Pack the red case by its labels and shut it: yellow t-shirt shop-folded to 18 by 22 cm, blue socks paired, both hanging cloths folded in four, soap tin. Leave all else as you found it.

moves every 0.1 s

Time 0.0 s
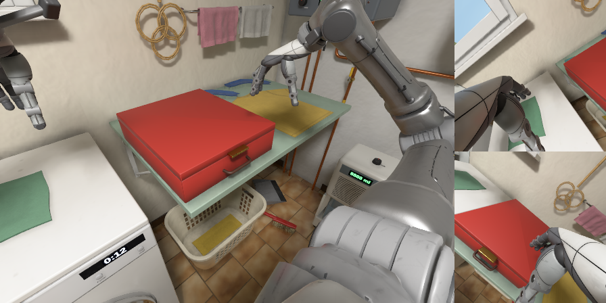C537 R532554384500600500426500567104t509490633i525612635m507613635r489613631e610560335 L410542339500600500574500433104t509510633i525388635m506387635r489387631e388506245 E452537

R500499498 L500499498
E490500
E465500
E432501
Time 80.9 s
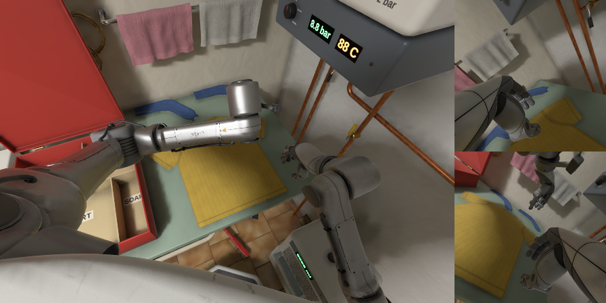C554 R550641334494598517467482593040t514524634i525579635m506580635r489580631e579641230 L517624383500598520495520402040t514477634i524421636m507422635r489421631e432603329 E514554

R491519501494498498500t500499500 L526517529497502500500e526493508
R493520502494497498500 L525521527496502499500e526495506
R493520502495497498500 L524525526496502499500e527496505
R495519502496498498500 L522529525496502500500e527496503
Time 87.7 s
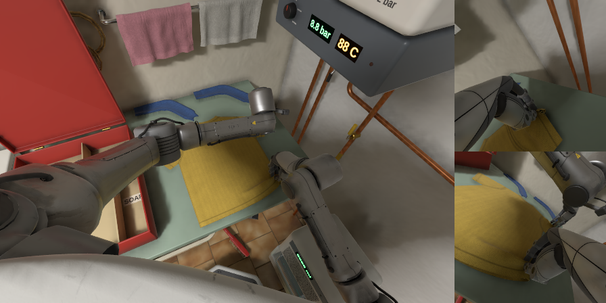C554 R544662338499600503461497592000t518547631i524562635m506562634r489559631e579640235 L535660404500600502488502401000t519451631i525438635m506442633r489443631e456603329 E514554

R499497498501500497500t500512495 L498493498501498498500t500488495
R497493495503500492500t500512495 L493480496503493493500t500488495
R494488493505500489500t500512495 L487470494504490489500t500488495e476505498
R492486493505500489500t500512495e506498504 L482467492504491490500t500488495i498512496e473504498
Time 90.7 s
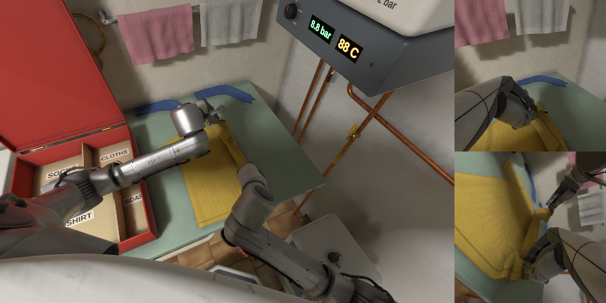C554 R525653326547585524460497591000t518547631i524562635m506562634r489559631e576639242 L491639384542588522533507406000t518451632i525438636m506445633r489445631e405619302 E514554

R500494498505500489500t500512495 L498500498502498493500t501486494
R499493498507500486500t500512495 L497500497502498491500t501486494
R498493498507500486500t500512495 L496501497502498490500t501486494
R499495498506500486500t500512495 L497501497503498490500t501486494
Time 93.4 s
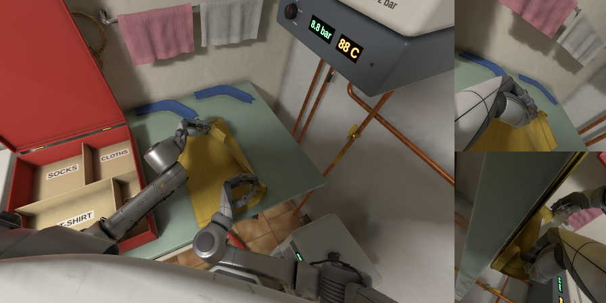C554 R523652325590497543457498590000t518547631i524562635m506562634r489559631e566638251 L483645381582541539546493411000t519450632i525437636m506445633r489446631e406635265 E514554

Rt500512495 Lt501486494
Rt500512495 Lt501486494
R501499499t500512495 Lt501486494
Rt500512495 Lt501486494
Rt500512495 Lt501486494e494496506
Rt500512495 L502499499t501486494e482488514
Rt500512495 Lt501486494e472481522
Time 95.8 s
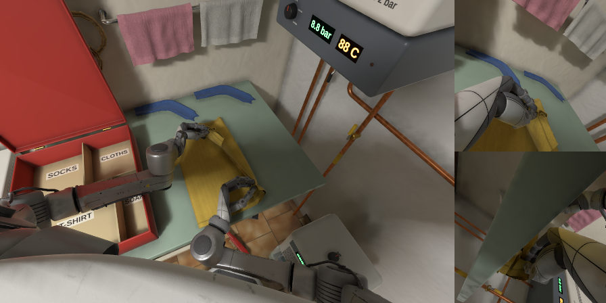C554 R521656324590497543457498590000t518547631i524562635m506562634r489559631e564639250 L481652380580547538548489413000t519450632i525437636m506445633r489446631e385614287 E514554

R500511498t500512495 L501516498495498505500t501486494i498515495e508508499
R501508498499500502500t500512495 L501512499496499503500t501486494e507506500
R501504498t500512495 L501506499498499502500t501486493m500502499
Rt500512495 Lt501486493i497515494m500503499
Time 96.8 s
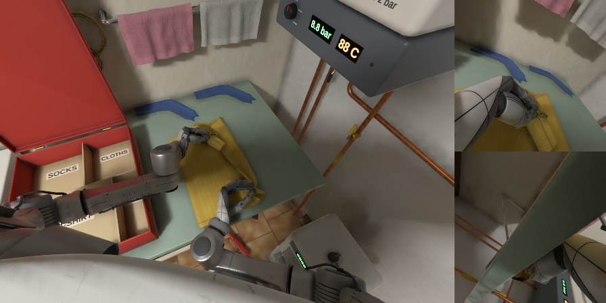C554 R521660323590500543457498590000t518547631i524562635m506562634r489559631e563639249 L481657379576554537550487415000t519450632i526438636m506445633r489446631e388617286 E514554

Rt500512495 Lt501486493
Rt500512495 L501498499t501486494
Rt500512495 Lt501486494
Rt500512495 Lt501485494
Rt500512495 Lt501486494
Rt500508497i499493497m500498499r500502500 Lt500489495i497512495m500499500r500497501
Rt498494501i500504500m501507501r500510501 Lt498505500i499500498m501491501r499487501
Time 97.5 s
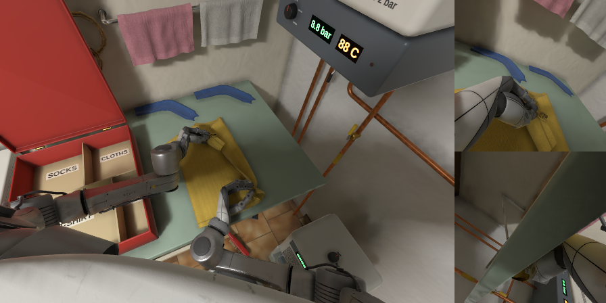C554 R521660323590500543457498590000t518547631i524562635m506562634r489559631e563639249 L481657379576554537550487415000t519450632i526438636m506445633r489447631e388617286 E514554

Rt496477503i501517501m501518501r500519501 Lt496523502i499486499m501477503r499475502
Rt495471503i501521501m501518501r500522500 Lt496525502i499483499m500480502r500480500
Rm500515500 Lt496525502i500482501m500485501r500489499
Ri500508500r500509499 Lt498513500m500492499r500492499
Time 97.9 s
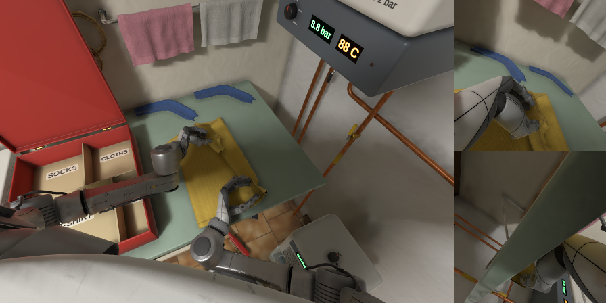C554 R521660323590500543457498590044t514521634i525581636m507581636r489581632e563639249 L481657379576554537550487415035t515474634i525422635m506424636r489424632e388617286 E514554

hold
Lm500497500r500495500
hold
hold
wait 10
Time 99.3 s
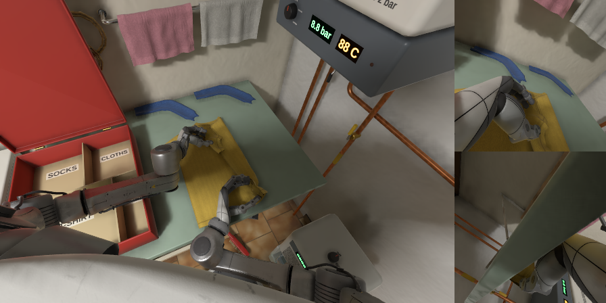C554 R521660323590500543457498590050t513517634i525583636m507584635r489585631e563639249 L481657379576554537550487415045t514480634i525419636m507419635r488418632e388617286 E514554

R492495495499500503500t501504500i500496500m500497500r500497500 L493493495e495499493
R476486488497500508500i500498500m500499500r500494500 L478482489e482493483
R470480485495500512500t501511498i500495499m500497499r500494500 L471474486499501503500t500497500i500502500m500501500r500502500e472480489
R476478487494500514500t500502500i500499500m500498500r500499500 L475474487498502509500t500493499i500505499m500502499e470467507
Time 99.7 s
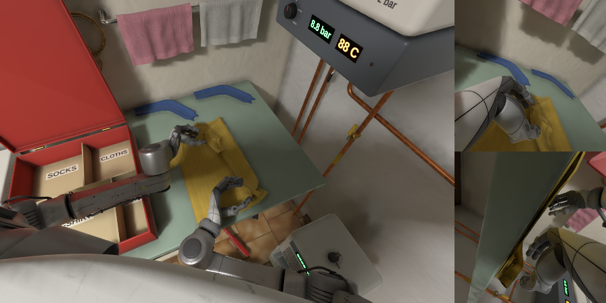C554 R512655320590511543457498590043t514522634i525580635m506582635r489580631e557640247 L473651376575555536550487415045t514480634i525419636m507419635r488418632e380613281 E514554

R486479491493500515500t500504500i500497500r500498500 L482476491496503514500t500498500i500502500m500501500e474461520
R492479493493500516500t500508499i499494499m500497500r500496500 L486478493495504517500t500501500m500501500e479460524
R494479494493500516500t500498500i500501500m500499500r500501500e494500496 L487479493496504517500i500498500e483461524
R494479493494500515500i500502500e496498504 L488480493496504517500
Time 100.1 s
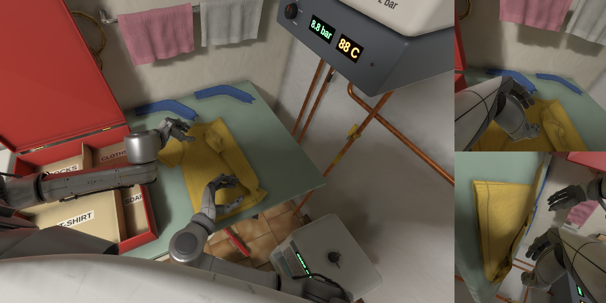C554 R507648317584536540458498591033t515529633i524576635m506579635r489577631e554640244 L465643372563572529548493413041t514478634i525421636m506420635r488420632e371597290 E514554

R494480493494500515500e499497510 L489482494495504517500
R495482494493500515500r500501500e500497512 L491484495495504517500
R496485495493500515500e500497512 L493487496496503517500
R497487495493500516500e501497512 L496489497496503516500
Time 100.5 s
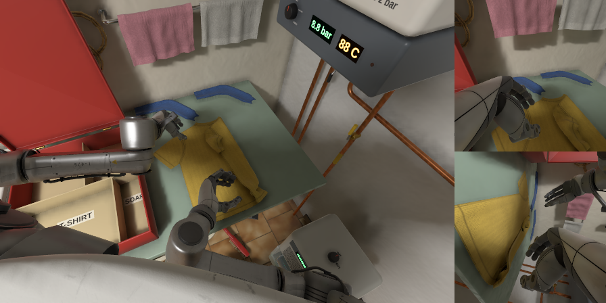C554 R504641314573558536458497591041t514522634i525579635m506579635r489580631e555639248 L460637370544587522545500411042t514478634i525420635m506420635r488420632e370585299 E514554

R496490495493501516500e501497511 L499492497496503513500
R495492496493501516500e501496510 L500494498497503511500
R494494496493500515500e500498505 L501496499498502507500
R495495496493500515500e501500501 L501498499499501503500
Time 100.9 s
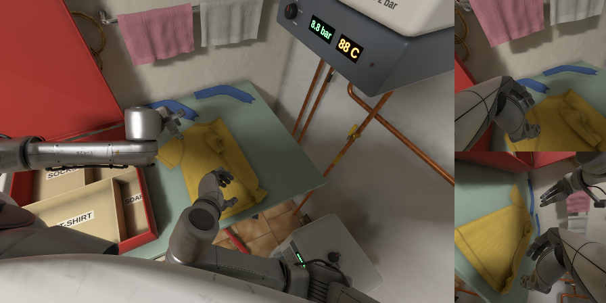C554 R501639313557577528459497591041t514522634i525579635m506579635r489580631e555638251 L459635370531594516541502409042t514478634i525420635m506420635r488420632e372582305 E514554

R495496496493500516500e500501498
R495496496493500516500e499502493
R496497496493500515500e500502494
R496497497494500514500e502501496
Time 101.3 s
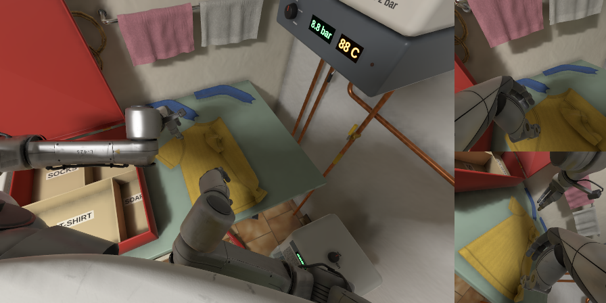C554 R498638311538591519460497592041t514522634i525579635m506579635r489580631e556639249 L459635370530594516541502409042t514478634i525420635m506420635r488420632e372581305 E514554

R497498497495500513500e502501495
R498498497496500511500
R499499498497500507500
R500499498
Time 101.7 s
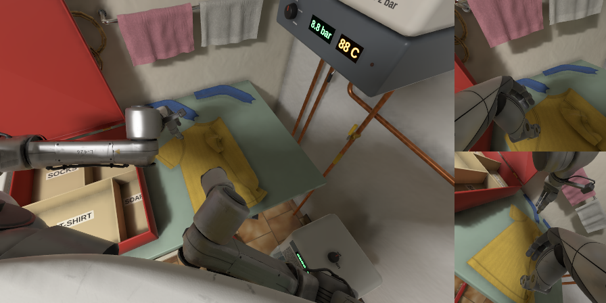C554 R496638310523596513460497592041t514522634i525579635m506579635r489580631e556640246 L459635370530594516541502409042t514478634i525420635m506420635r488420632e372581305 E514554

hold
hold
hold
R494502497500501502500t500503500i500497500m500497500r500496500 L495499497500506503500t500497500i500503500m500503500r500504500
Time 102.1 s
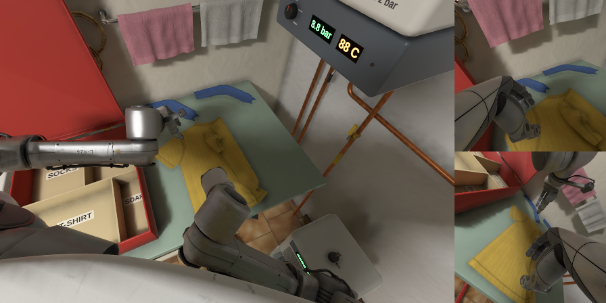C554 R496638310522597513460497592041t514522634i525579635m506579635r489580631e556640246 L459635370530594516540503408042t514478634i525420635m506420635r488420632e372581305 E514554

R488505495499501503500t501504500i500496500m500496500r500495500e498499504 L489500495501512505500t501496500i500504500m500505500r500505500
R484506494499500503500i500496500m500496500e502497510 L486500494501515505500i500504500
R485506495499500504500t500504500i500498500m500499500e501498507 L486501494500516505500t500499500i500501500m500501500
R486507495498501505500t500499500e501498506 L488502495500516505500t500492499i500504500m500501500
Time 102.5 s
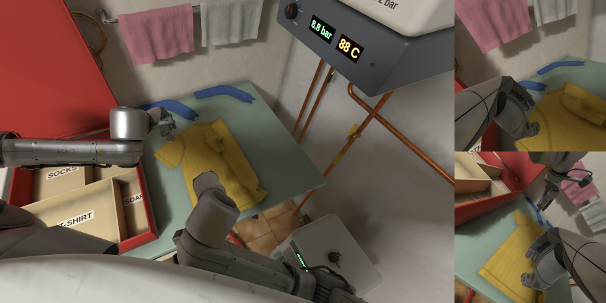C554 R489641308517598511461497592033t515527634i525575635m506576635r489576631e556639248 L453636368525596510518506402034t514475634i525424635m506425635r488425632e366573301 E514554

R487508495498501505500t500501500i500499500m500499500e503498508 L489504495501515505500t500499500i500501500
R487509495498500505500t500509498i500495499m500497499e502499504 L490505495501515505500t500496500i500503500m500502500
R488510495498500505500t500501500i500499500m500500501 L490506495501515505500t500502501i500499500m500501500
R489511495498501505500t500508499i500496500m500498500 L491506496501515505500m500499500
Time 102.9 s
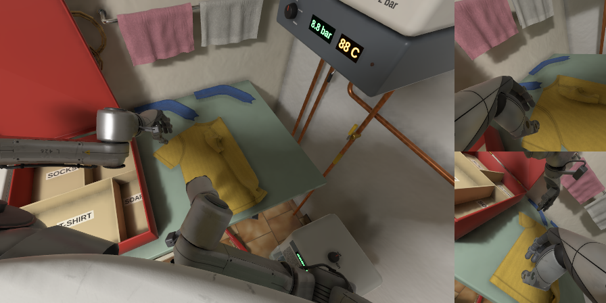C554 R483645307511599507463497593027t515531633i525572635m506575635r489575631e556639249 L448639366519598507495508400029t515472634i525426635m506426635r488425632e362565298 E514554

R490512496498501505500t499495501i500503501m500501501 L492507496500516505500m500499500
R491513496498501505500 L493508497500516505500t500501500
R493514497498501505500 L494509497501515505500
R495514497498501505500i500501500 L495511497501515505500
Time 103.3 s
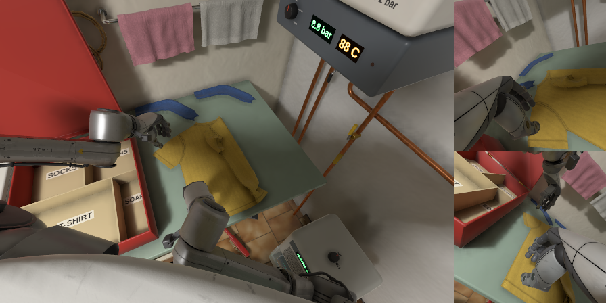C554 R479651305504600504464498593032t515527634i525575636m506575636r489575631e556640245 L444643365513599504471507404032t515473634i525425635m506425635r488425632e361561296 E514554

R497514498499500505500 L496512497500515505500
R498514498 L497513497500515505500
R500514499500500502500 L498513498501515505500
R501513499 L498515498501515505500
